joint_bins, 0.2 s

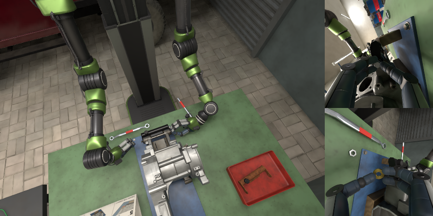R joints 9 13 75 7 -96 -124, 479 -187 865, -35 68 -65, -25 60 76, 12, tips 0 -15 129, 12 15 131, -12 14 131. L joints 8 5 61 62 -66 -139, 480 47 864, 0 -100 1, 48 -1 -88, 4, tips 0 10 143, 12 -11 145, -12 -11 145. Torso joints 725. Base. Camera 721 -56 1682, -43 10 -90, 33 94 -5

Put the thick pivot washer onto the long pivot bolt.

143 132 104 165 131 136 0 128 128 128 128 128 128 128 128 128 128 128 128 128 128 128 0 128 128 128 128 128 128 128 128 128 128 128 128 128
